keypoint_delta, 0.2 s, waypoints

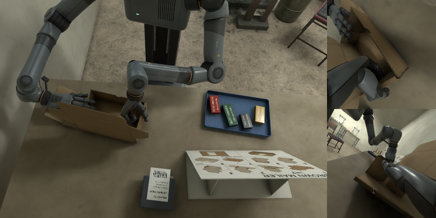R -334 915 428, 47 88 -6, 86 -47 -19, 29, tips 58 103 74, 33 144 96, 6 153 101, -22 143 98. L -61 876 358, 47 76 -45, 87 -49 8, 30, tips 17 -19 123, 25 -64 125, 6 -66 125, -13 -40 66. Base. Camera 921, 4 90 43, 100 -5 0

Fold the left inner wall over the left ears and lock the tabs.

R501510500498500504492507506t501500500i499493508m500500499r501498503 L499503497479512500528484504t503468491i499515495m500516493r500500497 B500500500
